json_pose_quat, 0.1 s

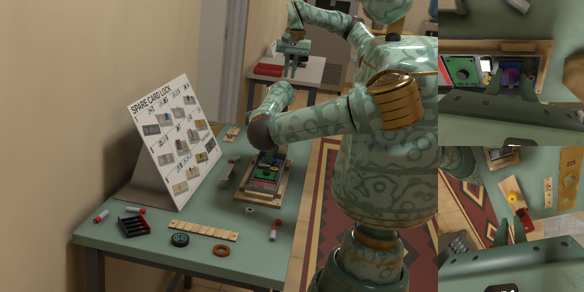R 345 -323 270, 0 0 -100, 100 0 0, 13. L 347 -111 39, -1 0 -100, -21 -98 0, 36. Base. Camera 209 1251 613, 21 -90 -37, -96 -26 8
{"right": {"position": [0.345, -0.323, 0.270], "rotation": [0.001, -0.707, -0.707, -0.002], "gripper": 0.013}, "left": {"position": [0.347, -0.111, 0.039], "rotation": [0.001, 0.994, -0.106, -0.004], "gripper": 0.036}, "base": [0.000, 0.000, 0.000]}

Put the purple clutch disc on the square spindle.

{"right": {"position": [0.346, -0.323, 0.270]}, "left": {"gripper": 0.051}}
